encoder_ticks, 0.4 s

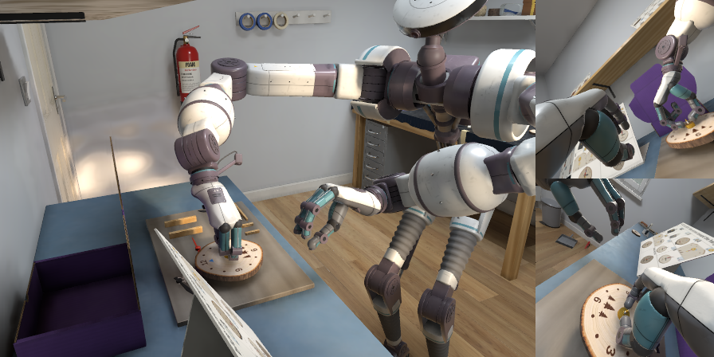R joints 127 44 -108 90 114 -44 -35, 798 -126 51, 0 -1 -100, 35 94 -1, 7, tips 24 38 133, 27 75 135, 9 55 81. L joints -52 143 54 132 -20 -91 117, 702 36 126, 81 -10 -58, -57 8 -82, 31, tips 21 -32 153, 30 -83 155, 6 -84 154. Torso joints 385. Base. Camera 1281 524 551, -64 -67 -37, -72 70 -2
3492,2548,823,3076,3349,1543,1651,7,24,38,133,27,75,135,9,55,81,1452,3673,2657,3555,1817,1008,3374,31,21,-32,153,30,-83,155,6,-84,154,385,0,0,2048

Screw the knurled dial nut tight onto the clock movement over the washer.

3599,2547,673,3179,3084,1685,2167,0,26,47,129,28,67,132,9,56,80,1451,3673,2657,3554,1817,1008,3374,31,21,-32,153,30,-83,154,6,-84,155,386,0,0,2048
